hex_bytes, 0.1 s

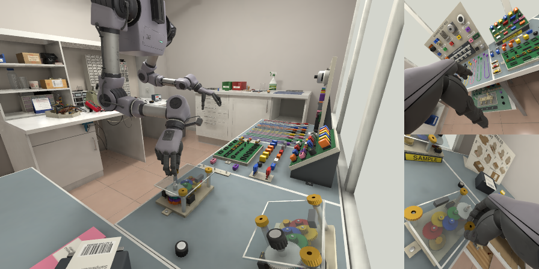R -96 306 547, 0 100 1, -23 1 -97, 18, tips 15 30 124, 22 64 124, 5 63 125, -12 42 56, -28 40 51. L 57 201 1206, 24 97 -5, -94 24 22, 96, tips 15 12 123, 26 -105 124, 5 -106 125, -16 -106 122, -40 -102 103. Base. Camera 391, 0 31 95, 100 1 0

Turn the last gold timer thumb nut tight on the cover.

7F88068067F97F9A4CF89800800800800800800800800800800800800800800800800800800800800800000800800800800800800800800800800800800800800800800800800
